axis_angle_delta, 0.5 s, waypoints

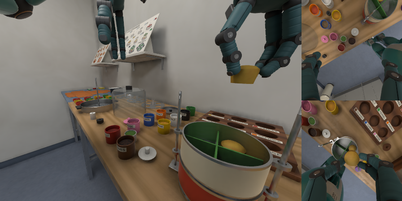R 418 81 243, -4 3 -100, 75 -66 -5, 30, tips 0 -24 145, 12 25 147, -12 21 146. L 289 307 286, -1 1 -100, -57 -82 0, 126, tips 0 82 142, 12 -81 143, -12 -81 142. Base. Head 46 14. Camera 172 67 229, 68 70 -25, 72 -70 0

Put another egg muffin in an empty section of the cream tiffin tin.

right position: 0.1 0.0 0.0; rotation: 0.42 0.51 -0.75 0.6; gripper: 2.8; thumb: 0.0 0.1 0.0; index: 0.0 -0.2 -0.1; middle: 0.0 0.0 0.0
left position: 0.1 0.0 0.0; rotation: -0.80 0.60 -0.05 0.3; thumb: 0.0 0.1 0.0; index: 0.0 -0.1 -0.1; middle: 0.0 0.0 0.0
base: -2.6 4.3 0.2
head: -0.1 0.0
